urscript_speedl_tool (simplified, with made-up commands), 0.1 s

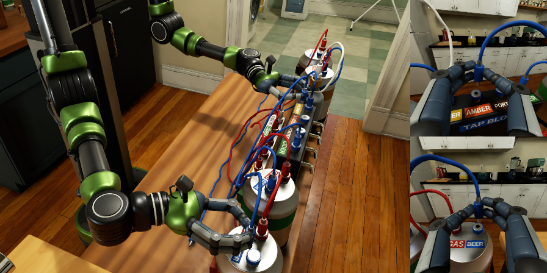R 68 467 316, 92 2 -39, -38 -9 -92, 10, tips 0 -14 142, 12 14 146, -12 14 146. L 283 488 800, 80 0 -60, -60 6 -80, 11, tips 0 14 142, 12 -13 146, -12 -13 146. Base. Camera 747, 0 63 78, 100 0 0

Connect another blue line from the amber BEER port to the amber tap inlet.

right: speedl(in_tool([-0.017, 0.000, 0.006, 0.00, 0.00, 0.00]), a=5)
right: rq_move(255)
right: set_thumb([0.000, -0.060, 0.040])
right: set_index([0.000, 0.040, 0.030])
right: set_middle([0.000, 0.040, 0.030])
left: speedl(in_tool([-0.018, -0.009, 0.005, 0.00, 0.00, 0.00]), a=5)
left: rq_move(255)
left: set_thumb([0.000, 0.000, 0.000])
left: set_index([0.000, 0.000, 0.000])
left: set_middle([0.000, 0.000, 0.000])
set_base([0.000, 0.000, 0.00])
